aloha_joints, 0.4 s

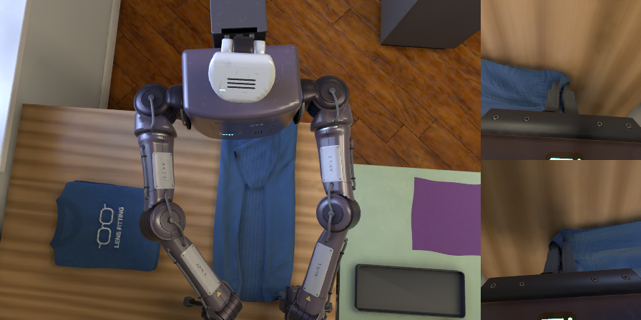R joints 96 1 -126 43 -71 32 51, 625 -99 816, -5 1 -100, -99 11 5, 4. L joints 92 4 -124 32 -67 45 29, 648 110 818, -8 -27 -96, 99 -11 -5, 4. Torso joints 650. Base. Camera 361 -26 2074, -14 2 -99, 5 100 1
[1.607, 0.072, -2.158, 0.550, -1.167, 0.784, 0.504, 0.04, 1.681, 0.013, -2.201, 0.742, -1.233, 0.567, 0.891, 0.04, 0.650, 0.000, 0.000, 0.000]

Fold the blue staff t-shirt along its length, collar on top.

[1.638, 0.212, -1.990, 0.780, -1.198, 0.568, 0.542, 0.00, 1.723, 0.128, -2.106, 0.945, -1.219, 0.442, 0.965, 0.01, 0.650, 0.000, 0.000, 0.000]
